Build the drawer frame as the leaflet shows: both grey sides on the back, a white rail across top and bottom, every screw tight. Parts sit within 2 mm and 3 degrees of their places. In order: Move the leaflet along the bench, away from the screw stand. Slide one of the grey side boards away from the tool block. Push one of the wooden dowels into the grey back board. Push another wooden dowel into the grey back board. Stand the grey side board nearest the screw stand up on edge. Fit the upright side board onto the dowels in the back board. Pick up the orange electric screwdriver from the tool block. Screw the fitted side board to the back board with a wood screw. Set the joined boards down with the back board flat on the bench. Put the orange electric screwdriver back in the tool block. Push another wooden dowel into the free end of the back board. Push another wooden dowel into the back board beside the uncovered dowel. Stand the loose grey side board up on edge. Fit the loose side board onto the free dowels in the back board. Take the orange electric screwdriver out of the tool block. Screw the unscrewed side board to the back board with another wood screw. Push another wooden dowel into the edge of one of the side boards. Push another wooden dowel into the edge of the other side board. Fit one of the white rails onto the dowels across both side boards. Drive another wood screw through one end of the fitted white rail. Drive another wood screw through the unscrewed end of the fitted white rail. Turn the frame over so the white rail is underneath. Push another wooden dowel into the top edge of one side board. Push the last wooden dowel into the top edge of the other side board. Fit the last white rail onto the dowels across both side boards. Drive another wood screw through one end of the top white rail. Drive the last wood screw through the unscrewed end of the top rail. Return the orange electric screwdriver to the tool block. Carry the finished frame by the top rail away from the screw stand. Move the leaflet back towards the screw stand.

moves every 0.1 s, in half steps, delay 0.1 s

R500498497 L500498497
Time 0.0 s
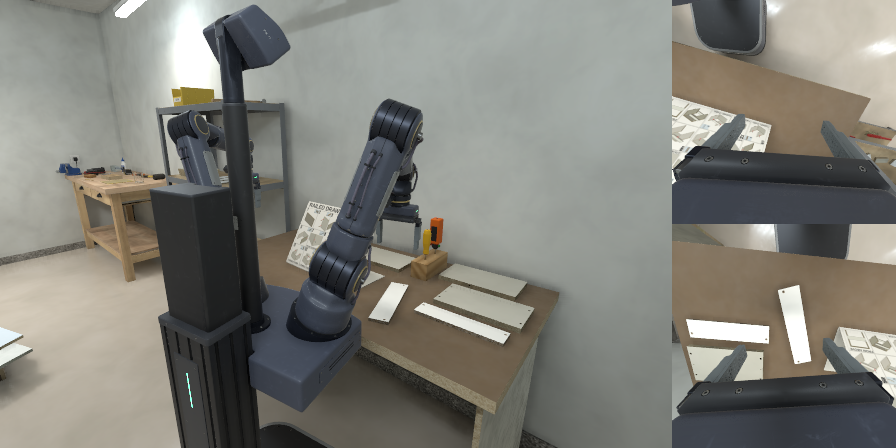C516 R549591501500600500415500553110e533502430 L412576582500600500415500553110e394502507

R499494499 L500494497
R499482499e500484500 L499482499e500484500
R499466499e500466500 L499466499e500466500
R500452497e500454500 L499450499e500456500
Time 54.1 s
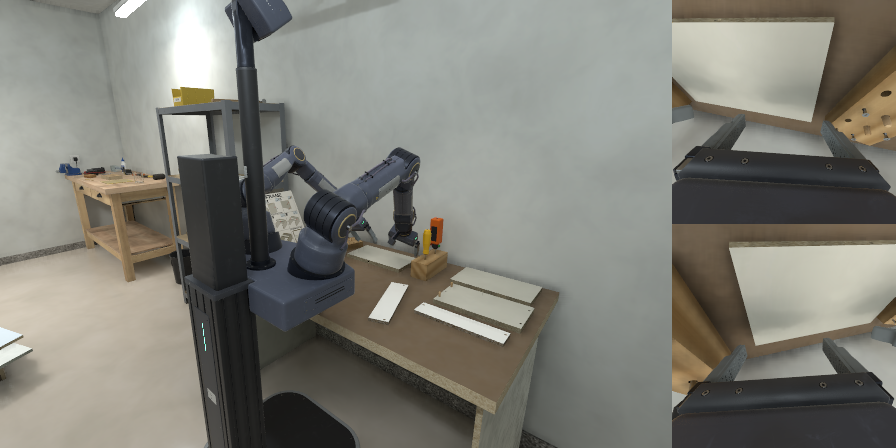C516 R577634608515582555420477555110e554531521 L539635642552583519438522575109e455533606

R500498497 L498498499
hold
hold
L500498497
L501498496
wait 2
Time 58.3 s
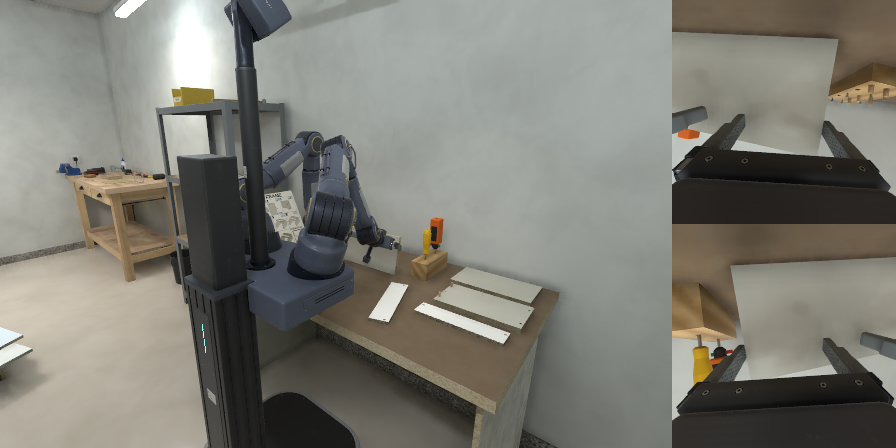C516 R554621587542543579414491551110e502521540 L520621617575542551440509580110e476516584

R484496513
hold
R485496511
R492496504 L507498490
R500496497 L497498498
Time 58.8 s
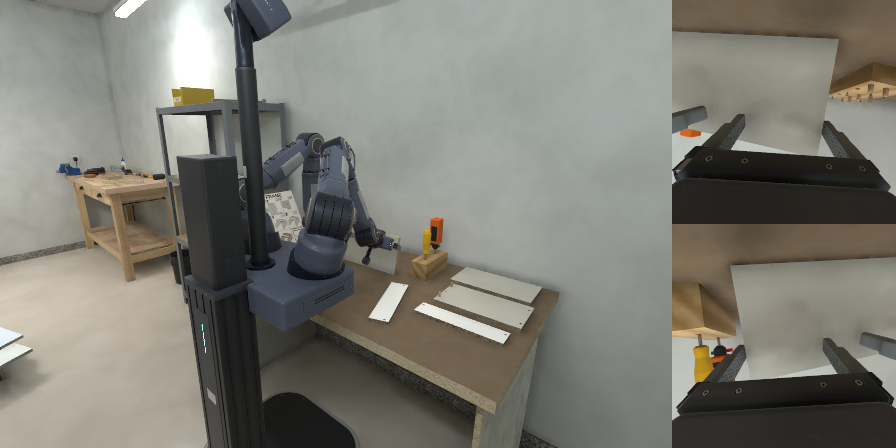C516 R554621586542543580414491550110e501523541 L520621617575542551440509580110e476518585

R507496493 L492500504
R511496484 L483498507
R499488467e505492496 L469486495
R483476454498498499460e489480492 L457474482
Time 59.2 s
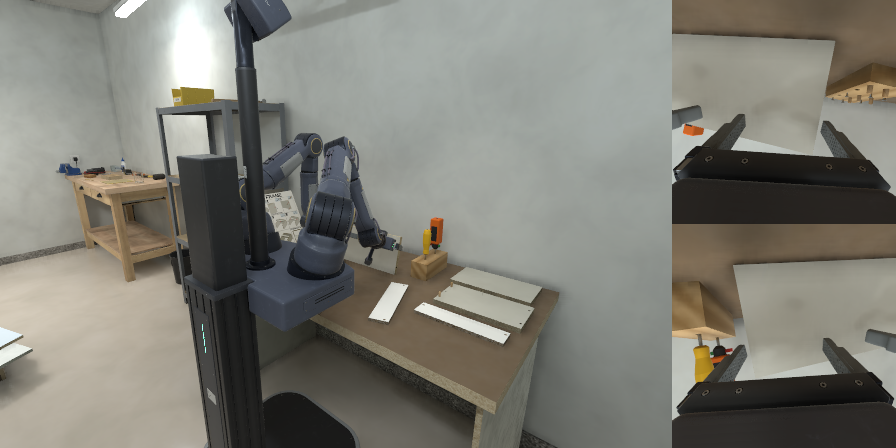C516 R555620585539542582413489548110e505522541 L518621618577542549443511581109e474518587

R472460453487492494460 L446460487494496505500
R468454463472486488460 L441450510486488510500
R473458493455478483500 L450448550476480517500
R479466519445472481500 L457448585468474521500
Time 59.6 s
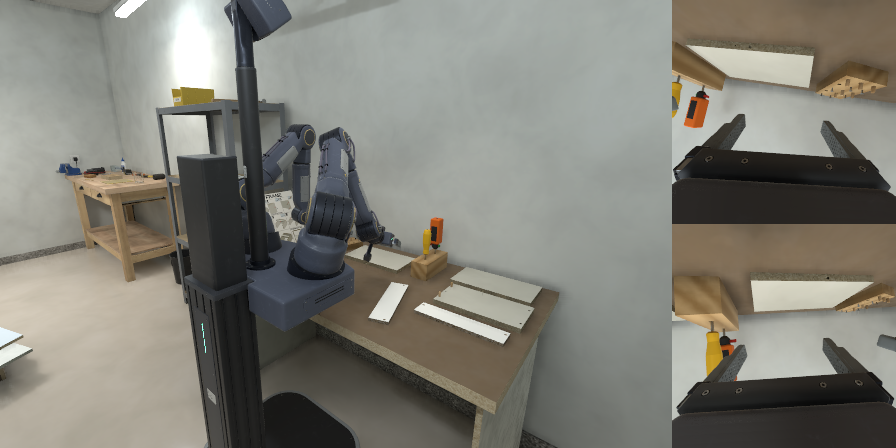C516 R550614576537548580410498543110e499513536 L508613617574546549439513579109e466508586

R484472537439466482460 L453442599464472524500
R482478539441462483464 L440444592466470525500
R485484536449464486500 L434448576470472523500
R488490531455466491500 L435452557473476520500
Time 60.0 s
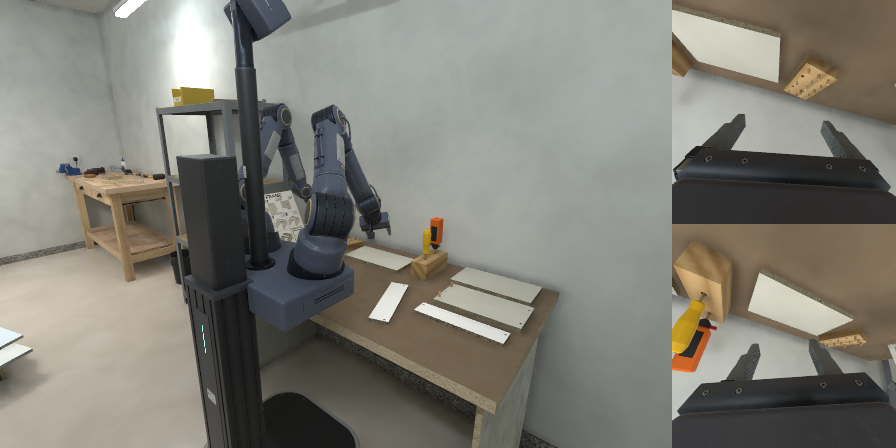C516 R546608583528573562404523516070e498497524 L498602635555568548423519561109e443491581

R489490529460468491500 L435454547477478518500
R491486533461464492500e637516464 L427450542479476517500
R486490534459462496500e605538490 L421448535477476516500
R479494537456456501500e577554515 L413442527476476517500
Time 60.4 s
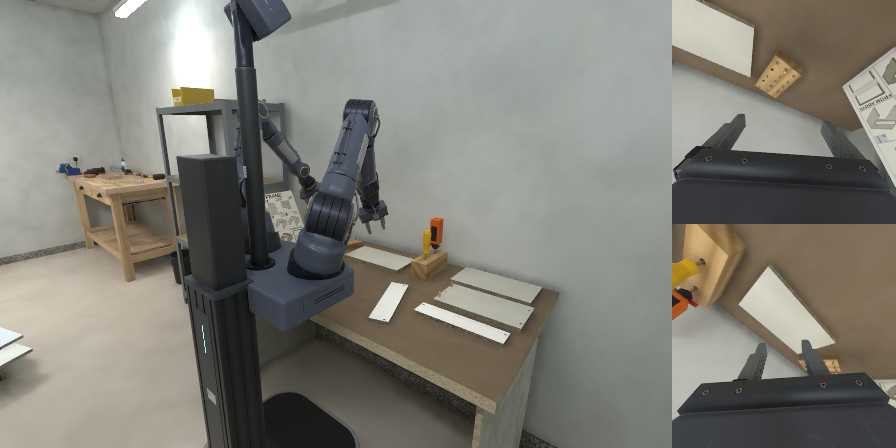C516 R543606591521587544406531483050e523495515 L483592647537582543411518543109e422489582

R476496542453450504500e556570539 L400436520473474518500
R477498543454448509500 L392434507473472518500
R478498541456450511500 L387432497473470518500
R483498532466458510500 L391436482473470518500
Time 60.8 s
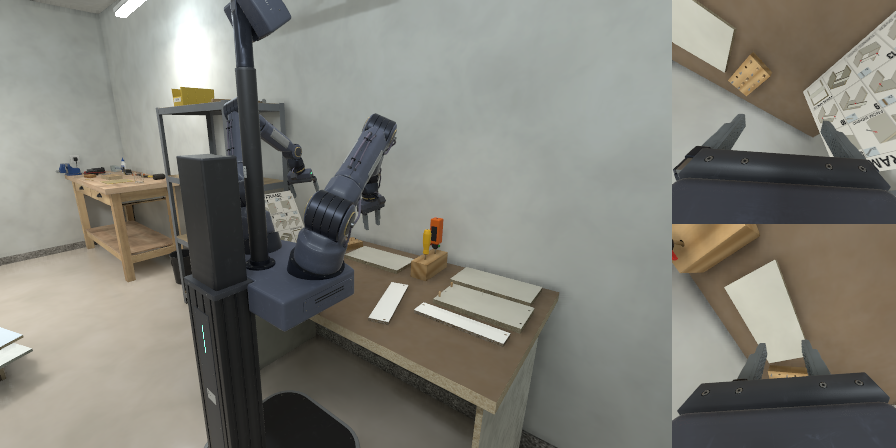C516 R539605600508598518418517445050e536508521 L463579652520593532403513522109e412486577

R488498521478470507500 L393444471474472516500
R496498509489482505500 L414458469479476512500
L440470475486482510500
L465484483491490506500
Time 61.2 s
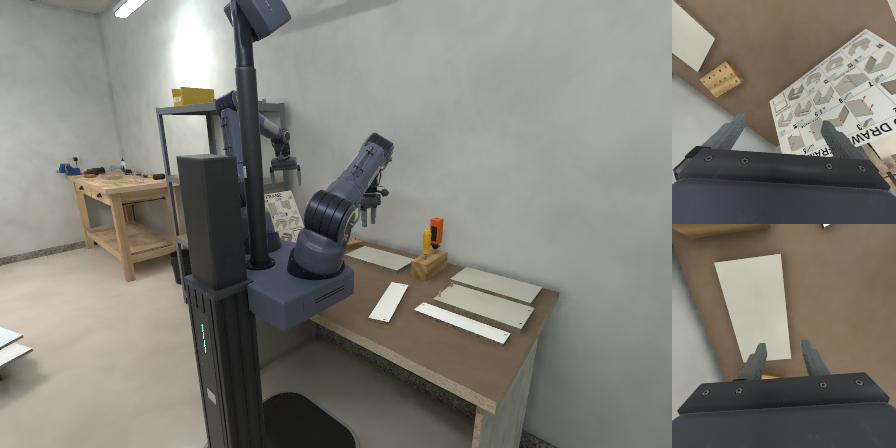C516 R536605605500600500433500426050e535521530 L442567647505598517400505501109e408483570

hold
hold
hold
hold
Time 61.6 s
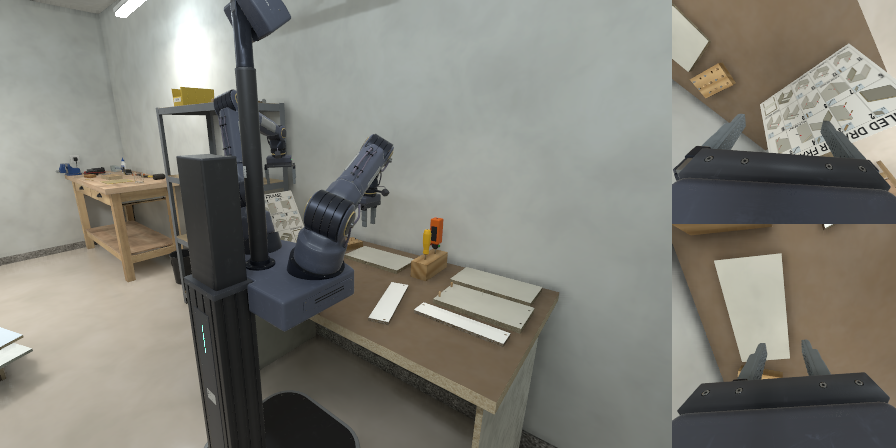C516 R537605605500600500434500425050e535521531 L437565646502599513400503496109e408482568

hold
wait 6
R514510498506514502540 L522514496501506498500
R529522501512530504540 L549532496503512495500
R549536503520548507540 L581552496506518492500
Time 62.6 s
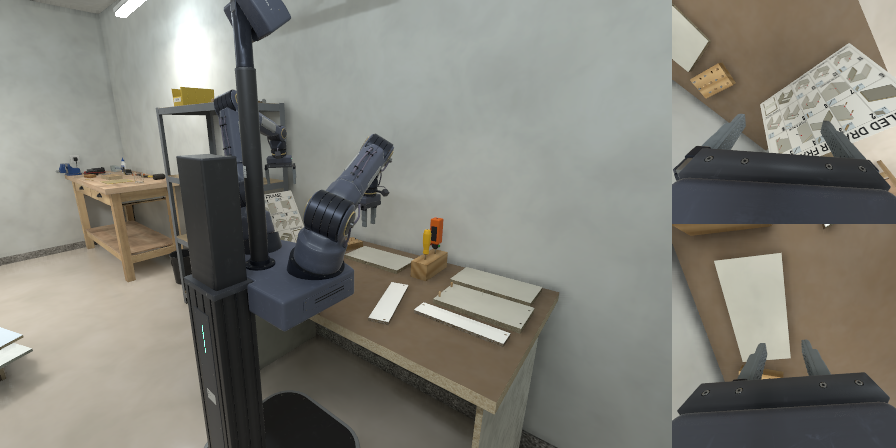C516 R537605605500600502431501428050e535521530 L439566646503599513400503497109e408483569

R560542505526560508540 L599564494506522487500
R567546503528566510540 L608570493506526487500
R567548503529568511540 L609572494508526489500
R568548504530568513532 L612574493509526487500
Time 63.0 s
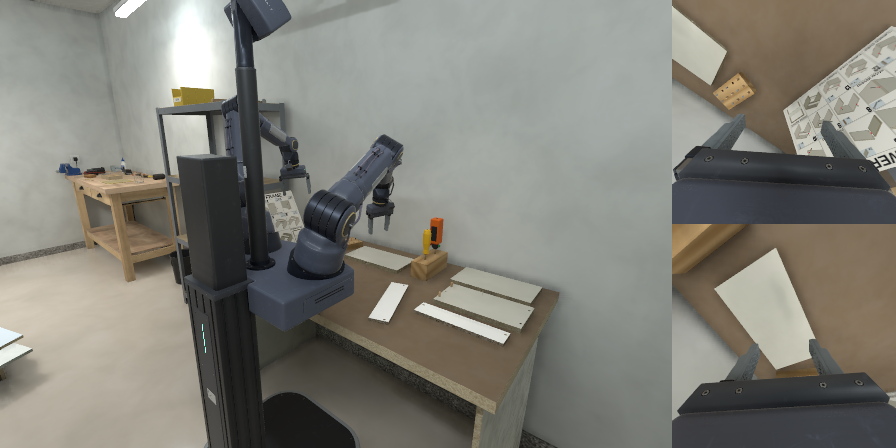C516 R549614607498598519408506461079e543522526 L458579645512598516401510513109e413486577

R570546505530568513500 L612574493508526486500
R568546504528566515500 L609572494509526487500
R568546504530566516500 L611572495509526487500
R568544504530564516500 L611572495511526488500
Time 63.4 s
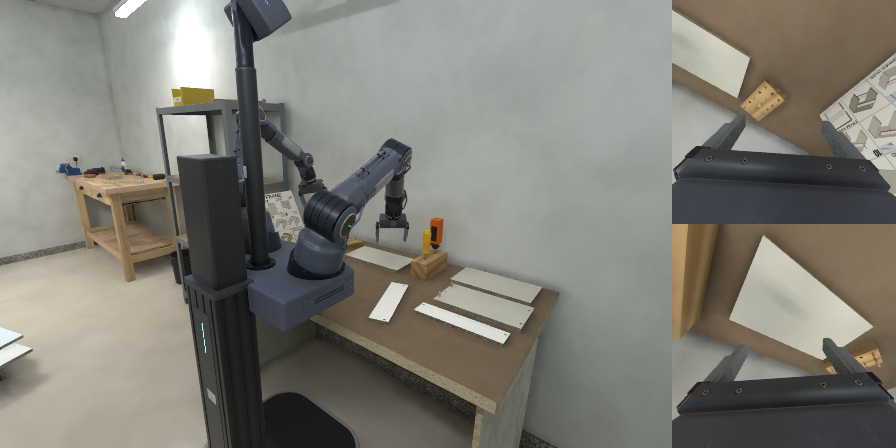C516 R564625609503592539401498511110e549525523 L481596645524595518407517532109e422494588

R561538504528558515500 L608572495512526486500
R549532500522546513500 L611572495514526488500
R532520500516530509500 L608572495514524488500
R516508499508516503500 L608570495514524488500
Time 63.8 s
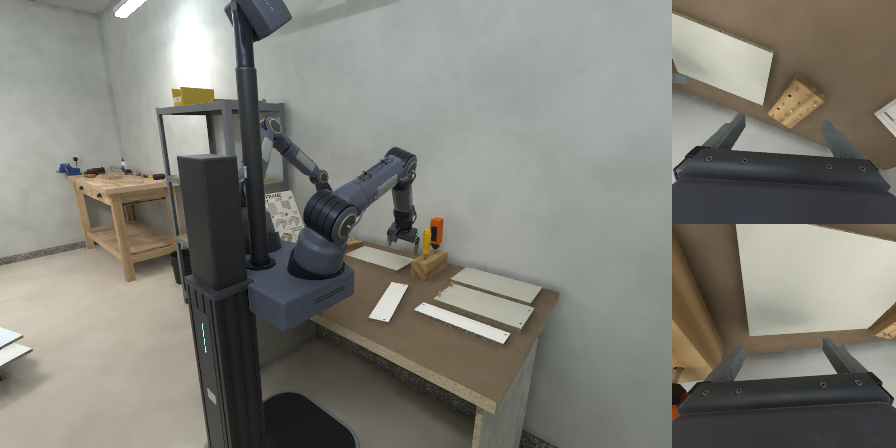C516 R577633610512584553415481549110e552531523 L505612644536591520417522551109e436506598

R506500499 L608570495514524488500
L606568496514522488500
L598564496514520488500
L576548497511516491500
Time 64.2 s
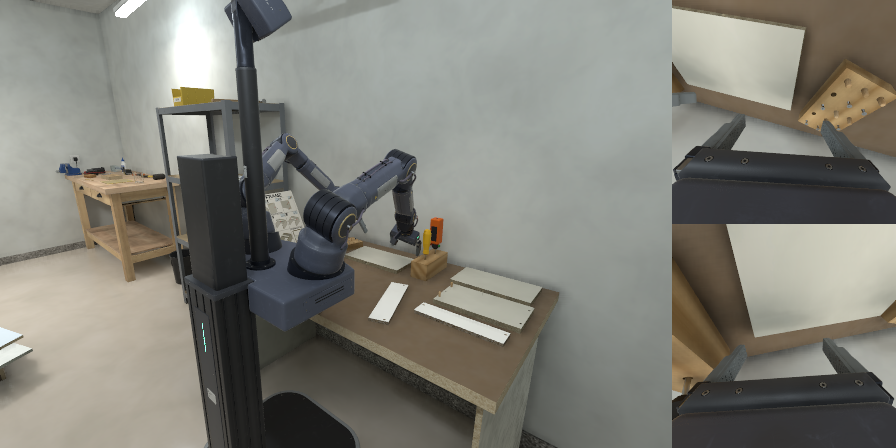C516 R579635610515582555419478554110e552532523 L528627644547586521429523566109e450523604

L550532498509512494500
L524514500
hold
hold
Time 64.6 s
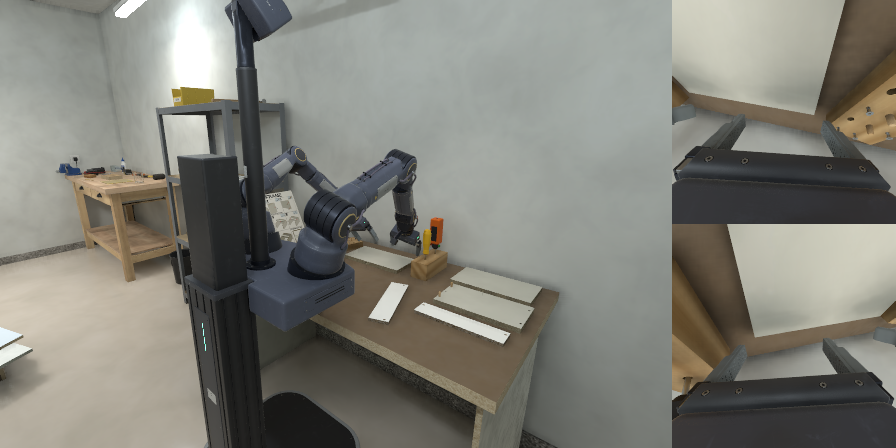C516 R579635610515582555419479554110e552532523 L540635643553582521436522574109e457534606

L498498499
hold
hold
R498500499
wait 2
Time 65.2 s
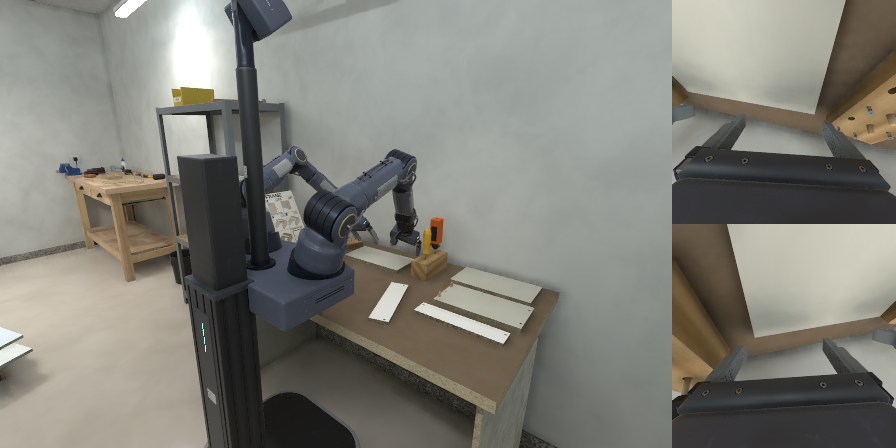C516 R579635610514582555419479554110e552532523 L540635644553582521436522574109e457534606

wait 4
R496518499 L501516496
R492536501502500501500 L502536494
R492548501 L502548494500502500500
R493542503 L503542495
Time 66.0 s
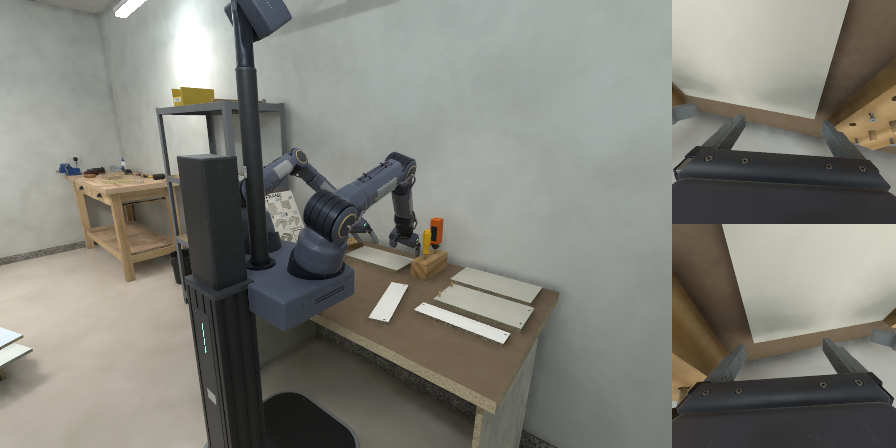C516 R578639610514582555419478554110e552535525 L541639643553582521436522574109e458536606

R488530506 L507528490
R485514511 L512514486
R484502513 L515502486
R482500512 L514500483
